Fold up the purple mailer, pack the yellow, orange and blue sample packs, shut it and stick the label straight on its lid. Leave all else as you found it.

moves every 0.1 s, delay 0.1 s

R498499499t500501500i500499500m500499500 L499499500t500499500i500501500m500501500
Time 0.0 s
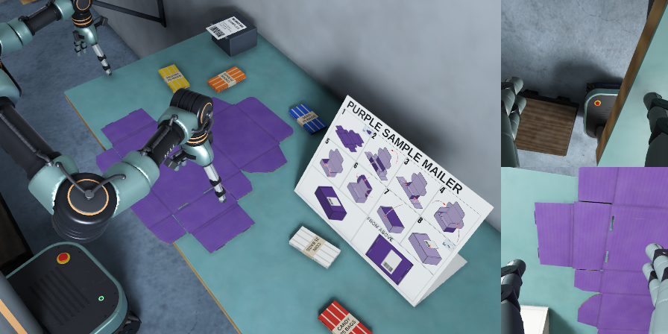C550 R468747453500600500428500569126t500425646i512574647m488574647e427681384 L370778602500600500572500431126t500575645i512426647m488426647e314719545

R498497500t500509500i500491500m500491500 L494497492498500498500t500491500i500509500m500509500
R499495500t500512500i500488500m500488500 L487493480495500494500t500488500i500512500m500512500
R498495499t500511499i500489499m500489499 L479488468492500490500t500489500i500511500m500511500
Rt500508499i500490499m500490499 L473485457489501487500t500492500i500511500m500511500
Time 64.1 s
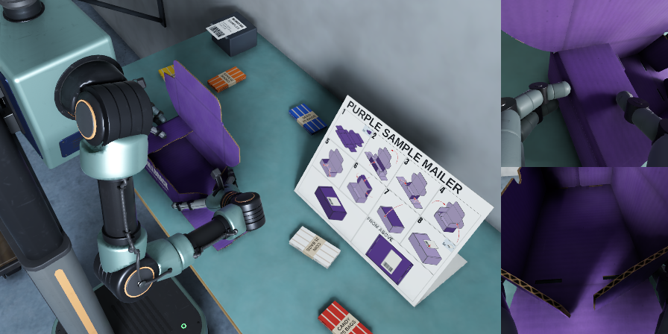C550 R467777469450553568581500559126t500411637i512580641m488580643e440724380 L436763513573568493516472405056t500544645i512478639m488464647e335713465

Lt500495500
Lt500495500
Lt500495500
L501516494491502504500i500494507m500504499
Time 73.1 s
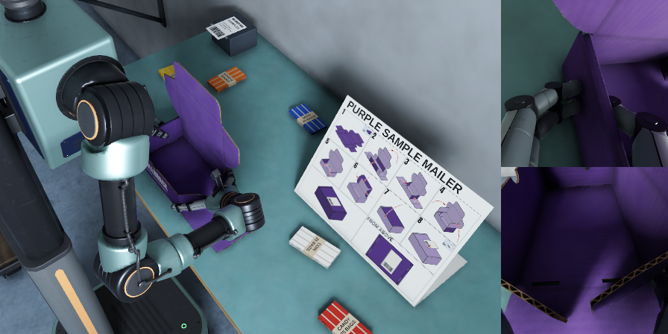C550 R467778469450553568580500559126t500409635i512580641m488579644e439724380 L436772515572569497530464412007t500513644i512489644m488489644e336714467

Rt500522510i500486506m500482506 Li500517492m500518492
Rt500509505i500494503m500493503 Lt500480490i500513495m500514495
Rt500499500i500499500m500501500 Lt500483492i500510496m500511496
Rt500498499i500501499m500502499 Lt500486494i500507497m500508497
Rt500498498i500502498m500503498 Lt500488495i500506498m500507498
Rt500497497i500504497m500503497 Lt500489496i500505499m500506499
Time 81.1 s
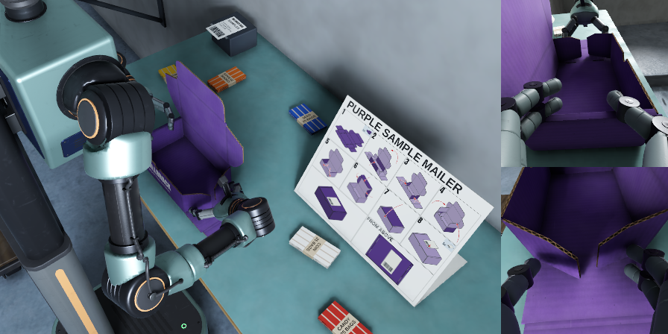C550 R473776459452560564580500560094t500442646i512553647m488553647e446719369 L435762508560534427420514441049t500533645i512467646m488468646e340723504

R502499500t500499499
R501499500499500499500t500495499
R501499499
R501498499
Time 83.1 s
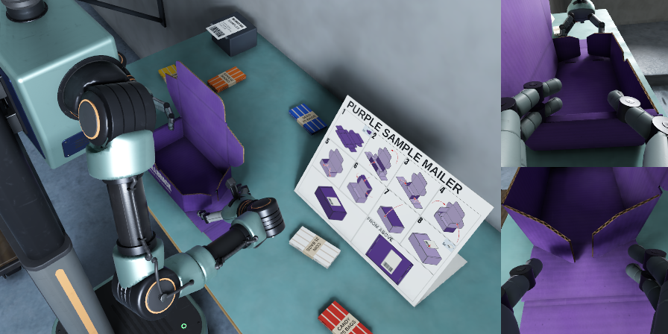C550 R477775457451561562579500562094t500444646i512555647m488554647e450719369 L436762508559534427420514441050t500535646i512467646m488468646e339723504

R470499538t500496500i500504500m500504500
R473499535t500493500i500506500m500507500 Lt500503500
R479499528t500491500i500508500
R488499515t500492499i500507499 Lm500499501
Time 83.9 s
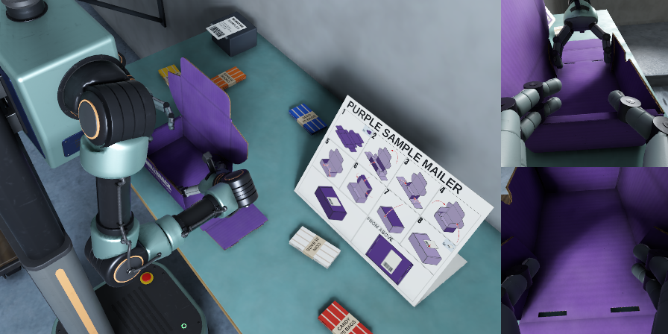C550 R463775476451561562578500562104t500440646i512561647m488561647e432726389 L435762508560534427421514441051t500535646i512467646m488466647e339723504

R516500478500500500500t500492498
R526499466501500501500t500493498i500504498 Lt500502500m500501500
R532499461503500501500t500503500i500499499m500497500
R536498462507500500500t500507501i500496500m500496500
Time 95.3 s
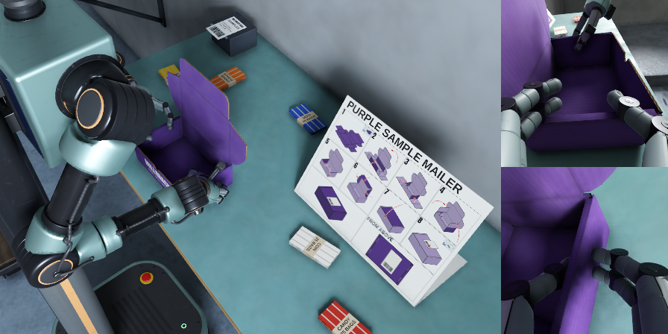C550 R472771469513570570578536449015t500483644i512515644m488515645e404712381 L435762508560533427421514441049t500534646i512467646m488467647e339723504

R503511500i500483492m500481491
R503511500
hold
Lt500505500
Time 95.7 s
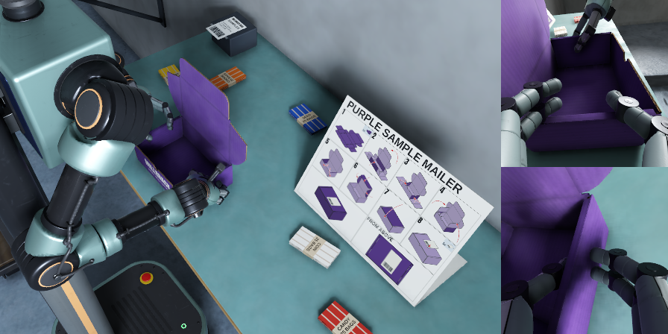C550 R473771469514569571578536449015t500481644i512513644m488513644e404712380 L435762508560533427421515441048t500533645i512467646m488467647e339723504

Lm500500499
hold
R502512501 Lt500505501
R502514501
Lt500506501
hold
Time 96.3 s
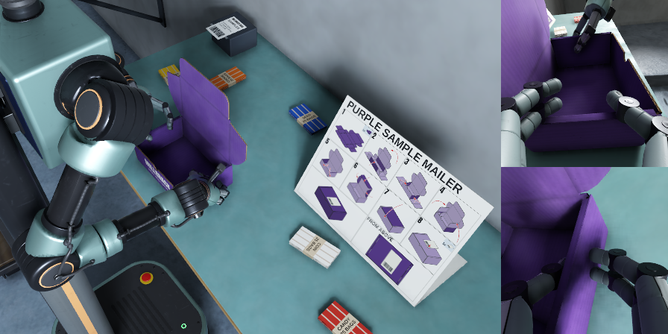C550 R473772469514569571578537449015t500480644i512512643m488512643e405713380 L435762508560533428421515441048t500533645i512467646m488468646e339723504

Lm500500501
hold
Lt500506501
hold
Rt500526488i500488495m500486495 Lt500506501
R500506499t500512496i500495498m500494498
R498498498498500500500t500501500i500500501m500500501
R497495499t500501500i500499500m500499500
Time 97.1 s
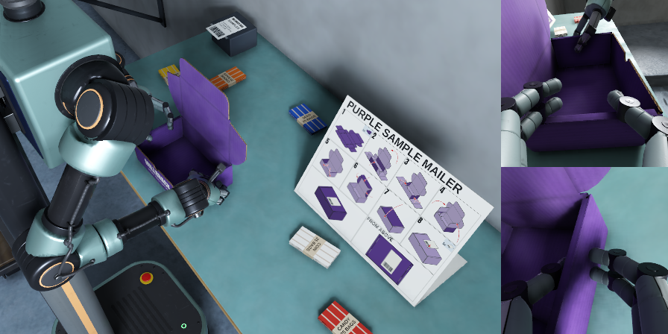C550 R473772469514570570578536449016t500480644i512513643m488513643e405712380 L435762508560533427421514441050t500535646i512467646m488468647e339723504

R497496501t500501499i500499499m500499499 Lm500499499
R496497502t500501499i500498499
R496497503t500502499 Lt500503500
Rt500503499m500496498 Lt500502500m500499500
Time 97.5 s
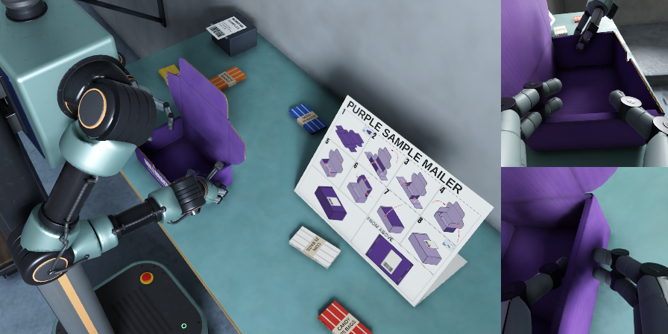C550 R472770469515570570578535448022t500477645i512516644m488516644e401711382 L435762508560534427420514441051t500536646i512467646m488467646e339723504

Rt500501500i500502502m500503502
Rt500504499i500500501m500500501
Rt500507498i500496499m500496500 Lt500502500
Ri500493498m500493498
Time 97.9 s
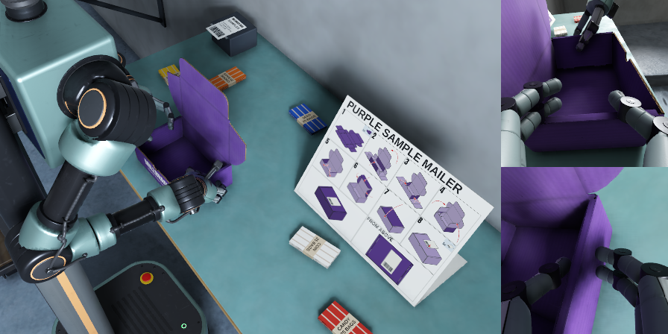C550 R471770469515570570578536448025t500478645i512519646m488520646e400711383 L435762508560534427421514441051t500535645i512467646m488467646e339723504

R500500500t500505498i500494498m500494498 L499506499t500502501 B500501500
R501500499t500502499i500497499m500497499 L500506498t500502501m500500501 B500502500
R502500498t500501500m500498500 L501506496 B500504500
R503499496 L503506495 B500506500
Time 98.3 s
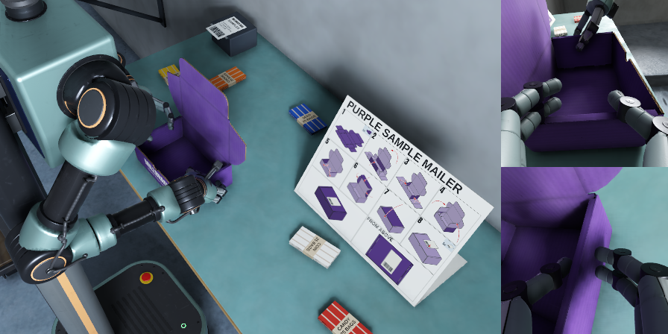C550 R471770469515570570578535448023t500479644i512519646m488519646e400711383 L435762508560534427421514441050t500535646i512467646m488466647e339723504

R505499495m500497499 L504506494t500502501 B500508500
R506499493 L505506492 B500510500
R507500492 L506506491 B500512500
R508500492t500501499 L507506491 B500513500
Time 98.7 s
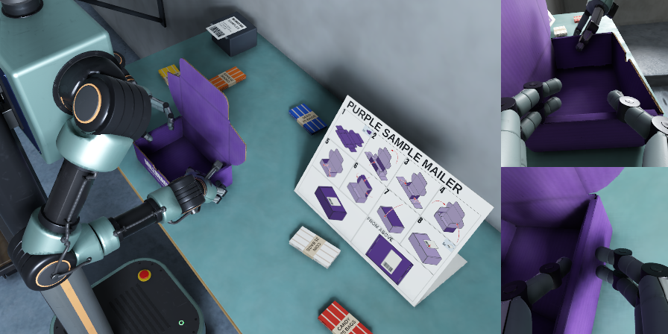C550 R471770469514570570578536448025t500478645i512519646m488520646e403711380 L435762508560534427420514441050t500534646i512467646m488466647e339724504

R508500491 L508506490t500502500m500501499 B500513500
R509500490 L508506489 B500514500
R509500489t500504499i500494498m500494498 L509506488m500501499 B500515500
R509500489t500507498i500492498m500492498 L509506488m500501500 B500516500
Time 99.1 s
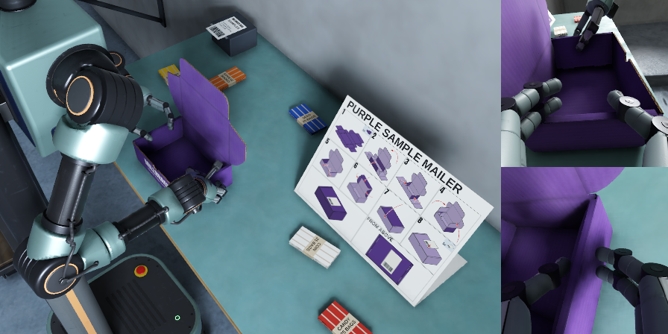C550 R471770469514570570578536448026t500477645i512519646m488520646e407711375 L435762508560534427421514441050t500534646i512467646m488467646e339725503

R509500489t500509498i500492498m500492498 L509506488 B500516500
R509499489t500507499 L508506488 B500516500
R509499490t500504499i500494498m500495498 L508506489m500501500 B500515500
R508500490t500501500i500496499m500496499 L508506489 B500515500
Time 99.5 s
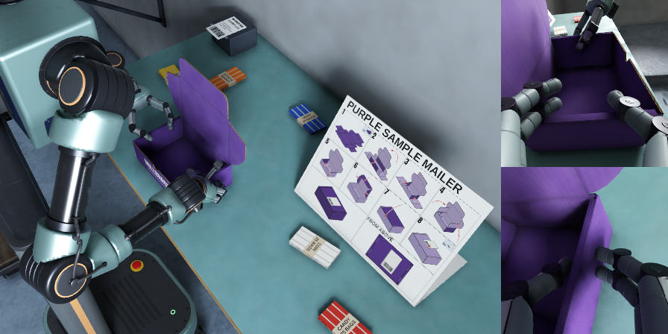C550 R471770469515570570578535448022t500480645i512518646m488519646e412708371 L435762508560533427421514441050t500534646i512467646m488467646e340726502

R507500491t500499500i500498500m500498500 L507506490 B500514500
R507500492t500498500i500498500m500498500 L506506491 B500513500
R506500493i500498500m500498500 L505506492 B500512500
R506500493m500498500 L505506493 B500510500
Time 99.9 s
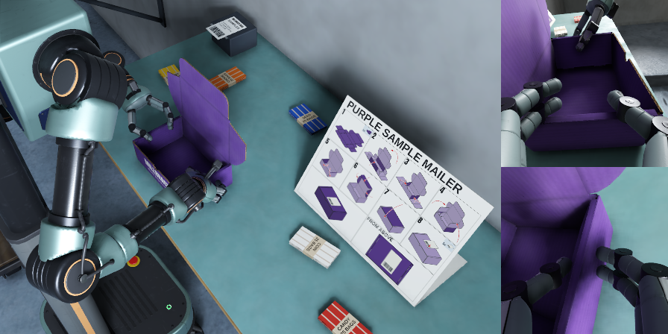C550 R471770469515570570578536448026t500477645i512520646m488520646e417704369 L435762508560533427421514441050t500534646i512467646m488467646e340726501

R505500495i500497499m500497499 L504507494 B500508500
R504500496t500503499i500495498m500495498 L503506495 B500507500
R503500497t500504499 L502506496 B500506500
R501500499t500505499i500494498m500494498
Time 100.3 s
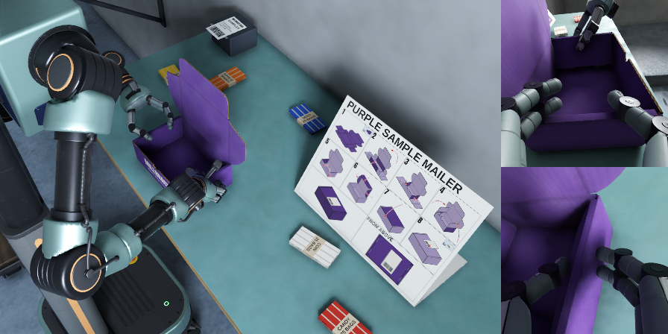C550 R471770469514570570578536448026t500477645i512520646m488520646e420701368 L435762509560533427421514441050t500534646i512467646m488467646e340726501

Rt500505499i500493498m500493498 L499506500
Rt500505499
Rt500504499
Rt500503499i500495498m500495498
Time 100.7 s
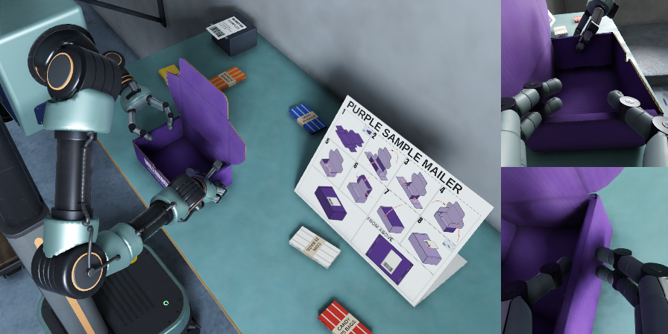C550 R471770469514570570578536448024t500478645i512519646m488519646e421700368 L435762508560533427421514441050t500534646i512467646m488467646e341726501

Rt500502499i500497499m500497499
Rt500501500m500498500
hold
Rm500496499
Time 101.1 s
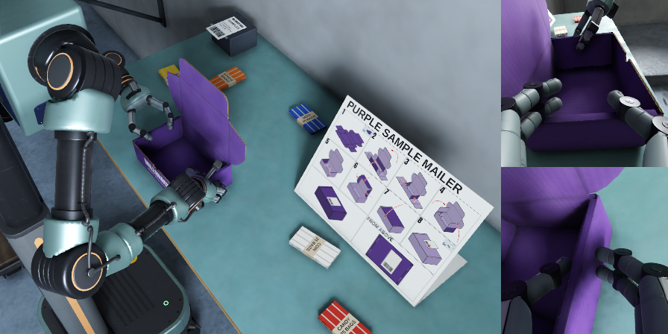C550 R471770469514570570578536448025t500478645i512519646m488520646e421700368 L435762508560533427421514441050t500534646i512467646m488467646e341726501

hold
Ri500497499m500497499
R500500501499500500500 L500500501500500500500
R499501501496502499500t500501499 L500502500
R498502502493505497500i500498500 L500506499501499498500t500501500
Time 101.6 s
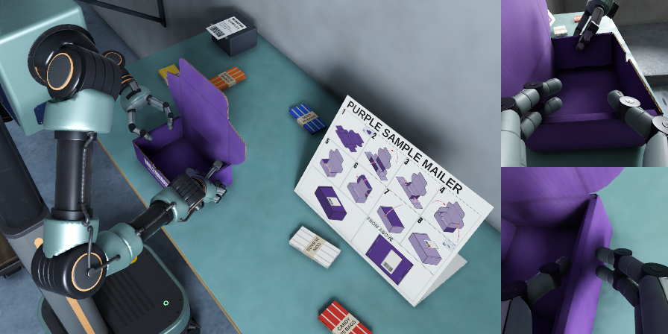C550 R471770469515571569578535447025t500477645i512519646m488519646e419701368 L435762508560534427420513441050t500535646i512467646m488467646e341726501

R497503502491507496500
R497504503490508495500t500504499i500496499m500496499
R498506503490508495500t500506499i500494498m500494498
R499506503489508495500i500493498 Lm500500501
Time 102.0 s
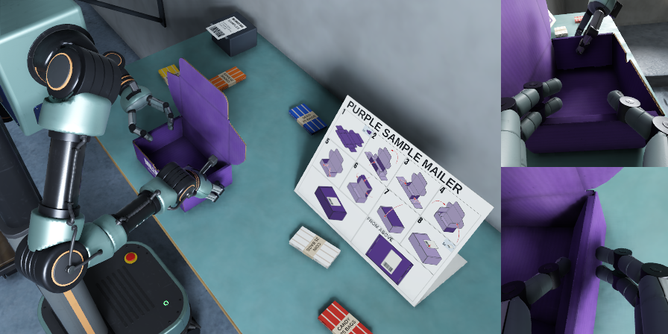C550 R470771470525577559574524437025t500477645i512519646m488519646e408706376 L435762508560533428421514441049t500534645i512467646m488468646e341726501

R499506503489508496500
R499507504489508496500t500501500i500497500m500497500 Lt500501501
R498507504489507497500t500499500i500499500m500499500
R498506504491505497500i500497499m500497499 Lm500500499
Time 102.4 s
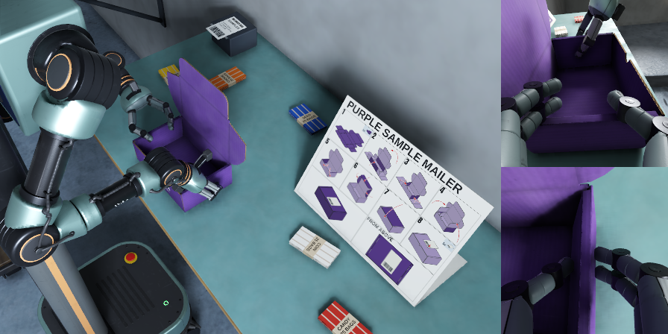C550 R471773470537582543567508426020t500480644i512517645m488518645e390711394 L435762508560533428421514441049t500534645i512467646m488467647e341726501

R500504502495503498500t500503499i500494498m500494498
R501503500498501500500t500507498i500490497m500490497
R501503500t500515495i500485495m500485495
R501503500t500523490i500480492m500480492
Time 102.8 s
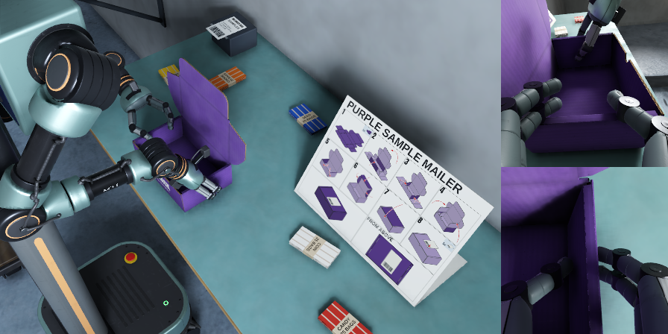C550 R471774470542585533563500422021t500479645i512517645m488517645e383711405 L435762508560533428421514441049t500534646i512467646m488467646e341726500

R501503500t500525488i500479491m500480491
R501502499t500524488i500479490m500479490
Rt500525488i500478490 Lt500502500
R501502499500499501500i500479490
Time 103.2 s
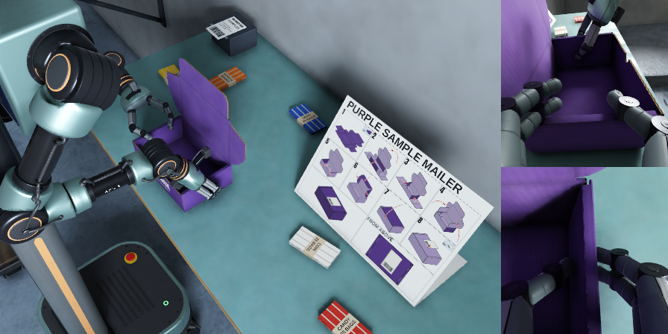C550 R471774470541585534563500422017t500481644i512515645m488515644e384712404 L435762508560533428421514441049t500534646i512467646m488467646e341726500

R501502499t500525488i500478490m500478490
R501501499501499501500
R500501499t500521490i500478490m500479491
R500500499502499501500i500479490m500480490
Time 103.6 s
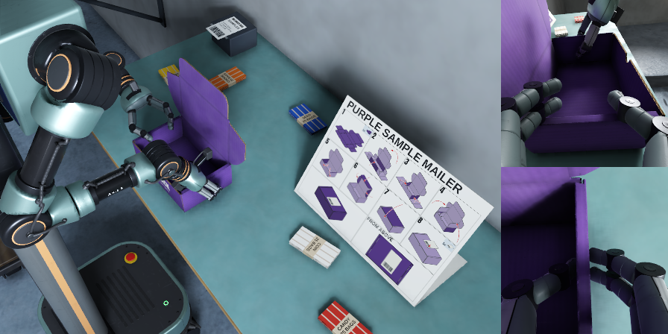C550 R472775469540585534564501423004t500490642i512510643m488510643e386712401 L435762508560533428421514441050t500534646i512467646m488467646e341726501

R500500499502498502500t500519491m500480491
R500500499 L499505500t500501500
R500500499501499501500t500520490i500481491m500482491
R500500499502499501500
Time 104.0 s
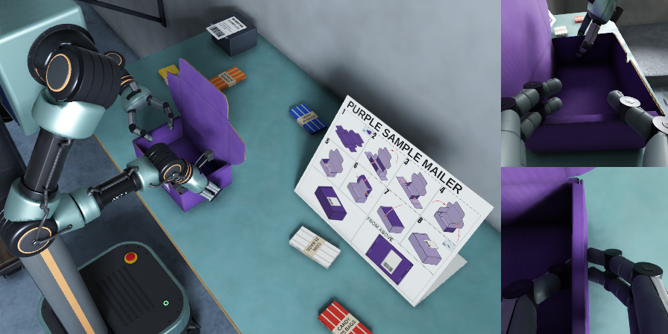C550 R472775469538585537565504424004t500488643i512508643m488508643e390712397 L435762508560533428421514441050t500534645i512467646m488467646e341726501

R500501500501499501500t500523488i500480490m500481490
hold
Lm500500501
hold
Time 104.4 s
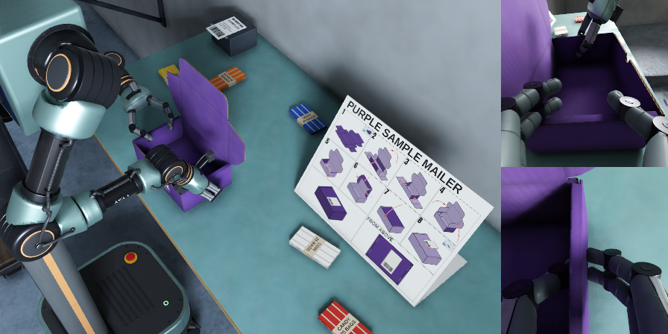C550 R472775468537585538566506425004t500488643i512508643m488508643e391712395 L435762508560533428421514441050t500534645i512467646m488467647e341726500

hold
R500499500506496502500t500518492i500484493m500484493
R501498500512493504500t500515494i500487494m500487494
R502498500514491506500t500512495i500488494m500488495 Lt500501501
R502498500515490506500t500511496i500489495m500490496
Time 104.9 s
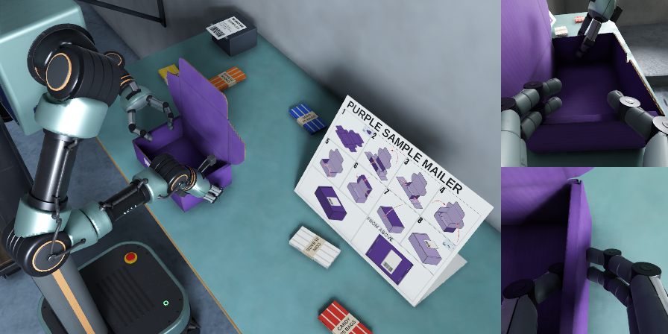C550 R472774468531581550570516430005t500487644i512508644m488508643e399710385 L435762508560533428421514441050t500534645i512467646m488467647e341726500

R502498501515489506500t500510496i500491496m500492497 Lm500501499
R502499501513490505500t500510496i500492497m500493498 Lt500502501
R502502502509493503500t500510496i500493497m500494498
R502505502506496502500
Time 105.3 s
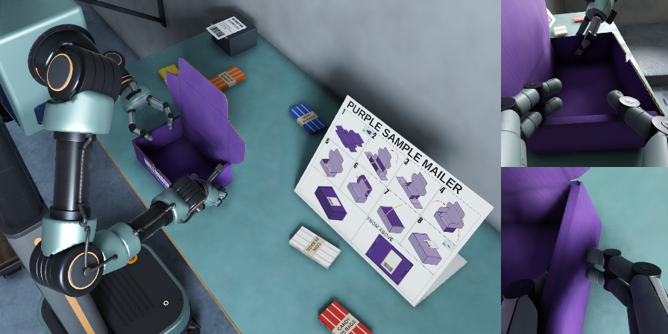C550 R473775468516572568577534446007t500485646i512508644m488508643e418703371 L435762508560534427421514441049t500534646i512467646m488468646e341726501

R500508502503497502500i500494497m500495498
R499512502503497503500t500511495i500494498m500495499
R499514502503497503500t500512494i500496500m500496500
R499516502502497502500 Lt500503500
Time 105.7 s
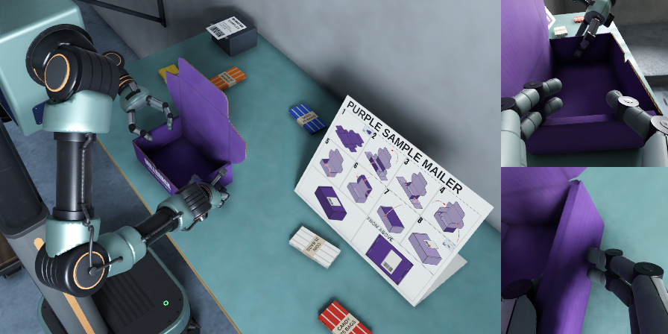C550 R473775469512568572578539450009t500484645i512509643m488510643e421703371 L435762508560533428421515441048t500533646i512467646m488468646e341725501

R499516502t500512496
Lt500504500m500499500
R499514501501497501500
Rt500511497
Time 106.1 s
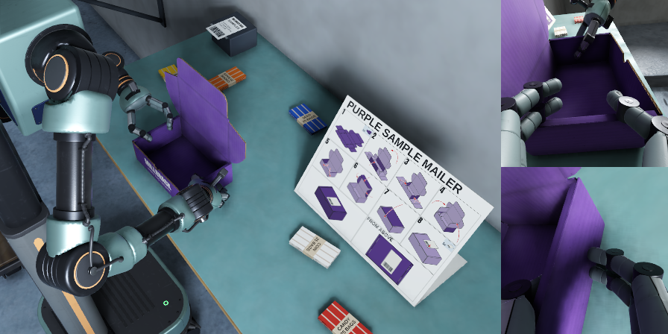C550 R473776470511568572578540451010t500485644i512511645m488512645e421704371 L435762508560533428421515441049t500533645i512467646m488467646e341726501

hold
R499513500
R500508501501496500500
R502503503501495500500t500509497i500495498m500494498
R503502503t500503499i500498499m500498499
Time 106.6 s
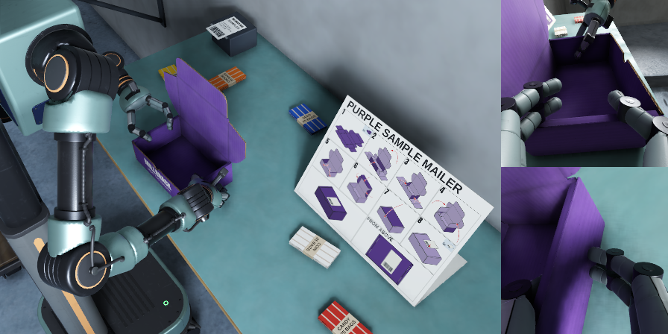C550 R473776470510569572578540452010t500485644i512512645m488512645e422704371 L435762508561533428421514440050t500535645i512467646m488467646e341726500

R502502503502497500500t500499500i500500499m500501500
Rt500498500i500502500m500502500
Rt500497500i500503500m500503500
Rt500496500i500504500m500504500
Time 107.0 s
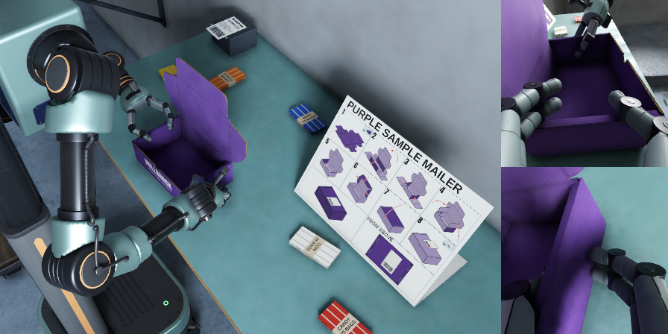C550 R473776470508568572579540454014t500483644i512513645m488514645e423704371 L435762508560533428421514440051t500535645i512467646m488467646e341726500

Rt500495501i500508501m500507501 Lt500500501
Rt500494501
Rt500492501i500507501m500507501 Lt500499500
R502500500t500493501i500505501
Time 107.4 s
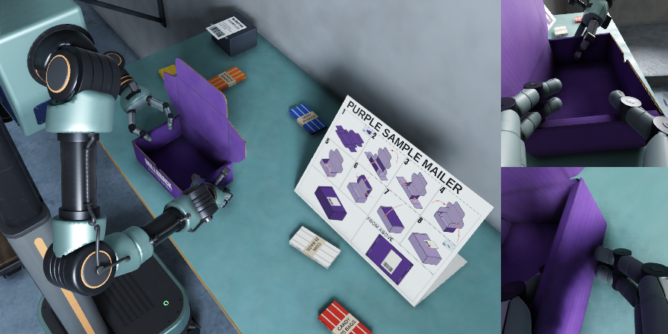C550 R473776470507568573580540455026t500477645i512520646m488520646e424704371 L435762508560533428421514440051t500536646i512467646m488467646e341726500

R505497499t500494501i500504501m500504501 Lt500499500
R504486499 Lt500499500
R501473501t500498500i500502500m500503500
R499465501500498502500t500503500m500502500
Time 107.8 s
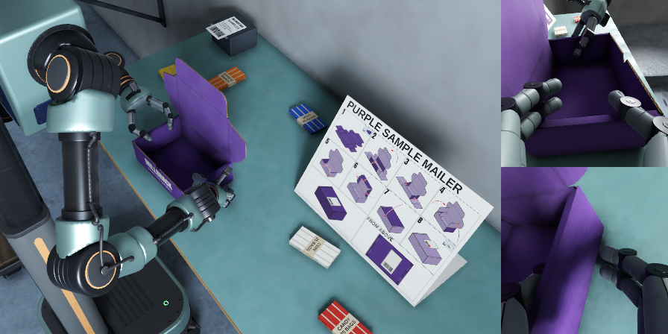C550 R475773470507568573580540455039t500469646i512525647m488525647e427702369 L435762508560533428421514440051t500535646i512467646m488467646e341726500

R497463500500496505500t500502500i500503500m500503500 Lt500498500
R497470499501490505500
R497480499503482503500
R497486499504477500500t500499500i500502500m500502500
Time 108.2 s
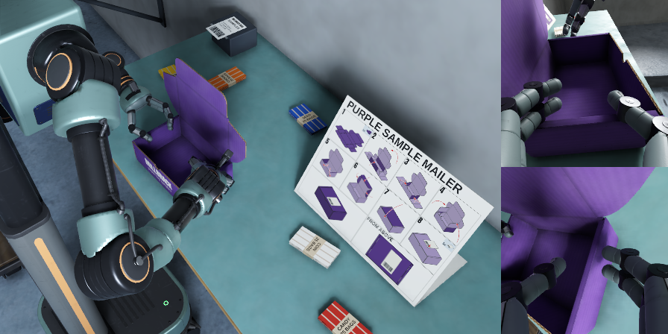C550 R473759469498568574581545462040t500471646i512527647m488527647e447685360 L435762508560533428421514440050t500534645i512467646m488467646e341726500

R497491500507476496500
R497494501510475493500t500498500i500502500m500502500
R496496502511476491500
R496497503512479492500
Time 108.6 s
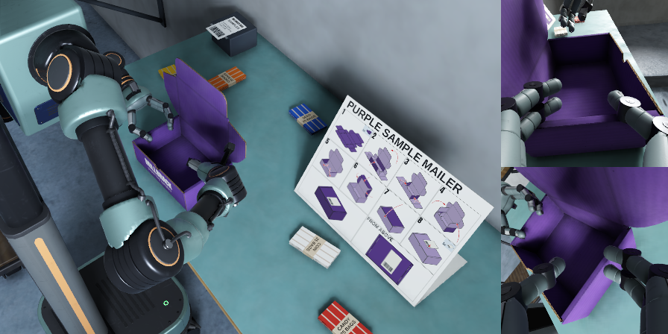C550 R471754469474561575591542497043t500470646i512529647m488529647e456682362 L435762508560533427421514441050t500534645i512467646m488467646e341726500

R497498502508486495500
hold
hold
R500500501500500500500
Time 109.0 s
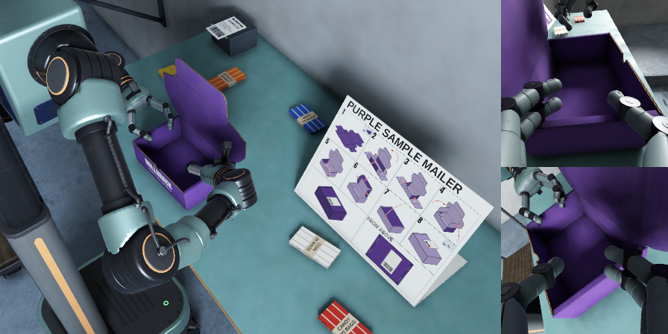C550 R470753469463555575592534521044t500469646i512530647m488530647e454688364 L435762508560533428421514441050t500534645i512467646m488467646e341726500

hold
R500501501503496498500t500499500i500501500m500501500
R500502502509487493500
R499503503517479488500t500497500i500503500m500503500
R496504502524475484500
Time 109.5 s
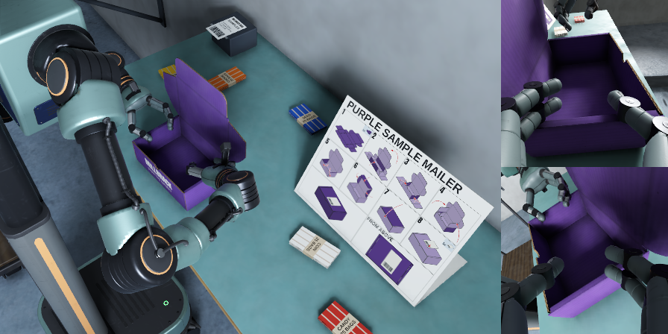C550 R470754469457551575590524536046t500468646i512530647m488530647e450696368 L435762508560533428421514440050t500534645i512467646m488467646e341726500

R496508501526477484500
R498516500522482486500 Lt500498500
R500519501515489491500 Lt500498501
R500517502
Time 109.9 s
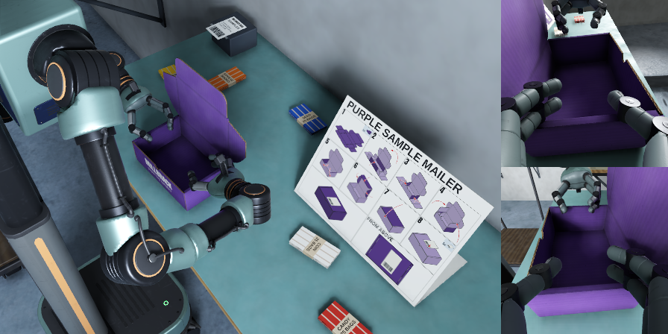C550 R468757469444536574578491562050t500466646i512533647m488532647e447706377 L435762508560533428421514440050t500534645i512467646m488467646e341726500

R498513504501499499500
R495512507
R494514507
L501505502501500499500t500499500
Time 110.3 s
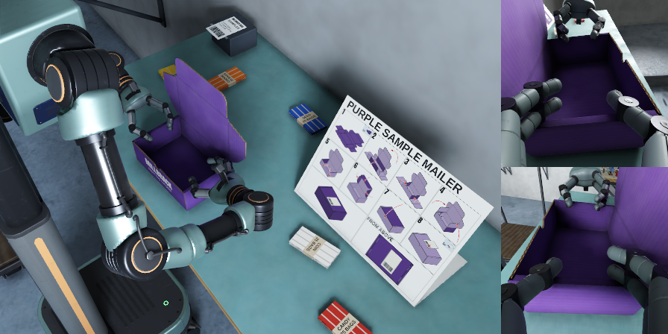C550 R468762470441533574574485566049t500467645i512533647m488533647e445712383 L435762508560533428421514441048t500533646i512467646m488467646e341725501

R498513504
Rt500496501 Lt500501499
Rm500499500
Rt500495501
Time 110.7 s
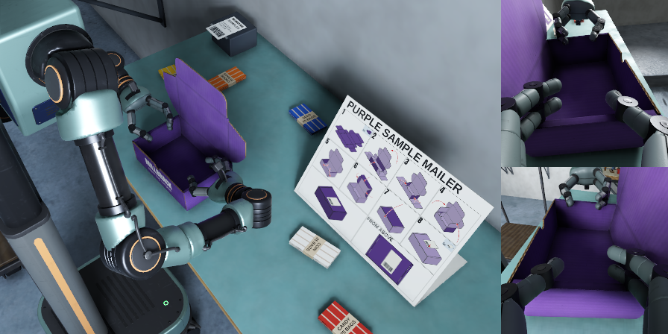C550 R467762471441534573574487566048t500469645i512533647m488534647e444713384 L435762508560533427421514441048t500532646i512467646m488467646e341726501

L501505502t500502500
Rt500494502 Lt500502501
Rm500499500 Lt500502501
Rt500494502 Lt500502501
R498513503t500494502m500499500 Lt500502501
R497513504
Rt500494502m500499500
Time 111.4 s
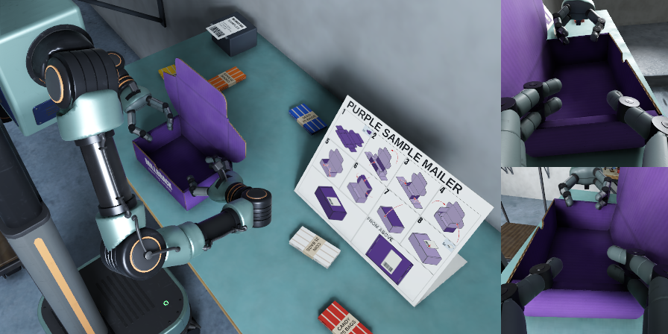C550 R466762472441534573574487566049t500467645i512533647m488533647e444713384 L435762508560533427421514441049t500533645i512467646m488467646e341726501

hold
Rt500496500
Lt500502500
hold
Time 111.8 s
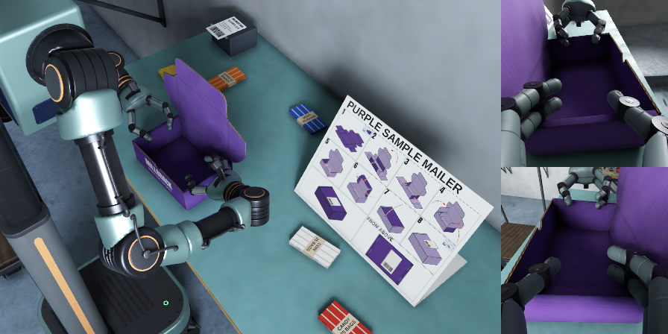C550 R466763473441534573574487566051t500465646i512533647m488533647e443713384 L435762508560533427421514441049t500534646i512467646m488467646e341726501

hold
R499512501t500497500
R497513502
R498512502
Rt500498500
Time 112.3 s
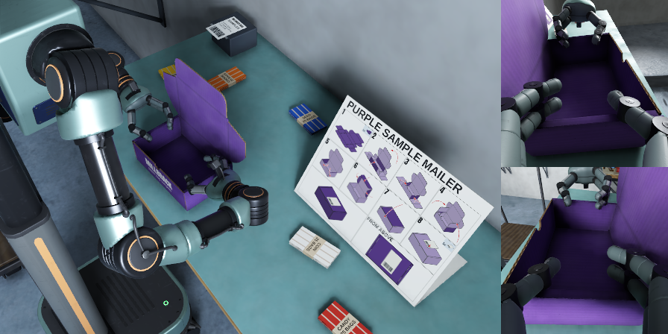C550 R465763474441535573574487566051t500465646i512533647m488533647e442714385 L435762508560533427421514441050t500534645i512467646m488467646e341726501

R500511499
hold
Rt500499501
hold
R501510498
R500505499 L500502500
R500498500t500499500 L499497499
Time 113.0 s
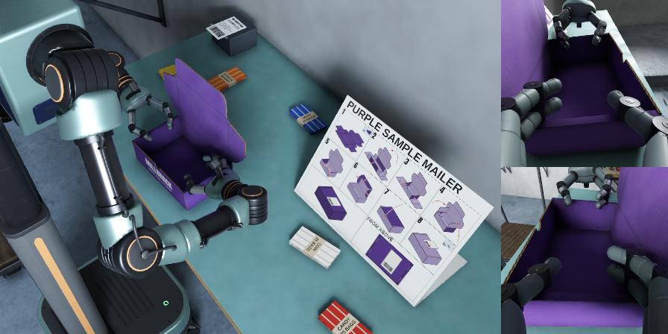C550 R465763474441535573574487566051t500465646i512533647m488533647e442714385 L435762508560533427421514441050t500534645i512467646m488467646e341726501

R503491498 L499490500
R505482493 L496482503501499499500t500506500i500495500m500496500
R506472483t500501500m500501500 L484475511501496499500t500512500i500487500m500487500
R505465475502501499500t500502500 L471471520502492500500t500513500i500485500m500485500
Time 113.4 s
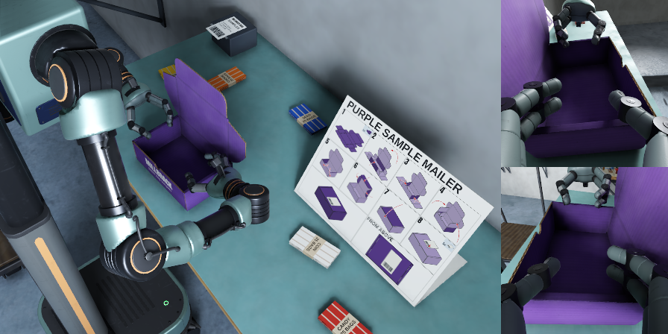C550 R466759472442534574574486565051t500464646i512533647m488532647e444711381 L435758509561534428421515440053t500537646i512466646m488466646e339725499

R491471471503501498500 L466480531503493500500
R478481471503501498500 L468491541504495500500
R481491482 L479499551507497502500
R493497495 L494502556510499504500
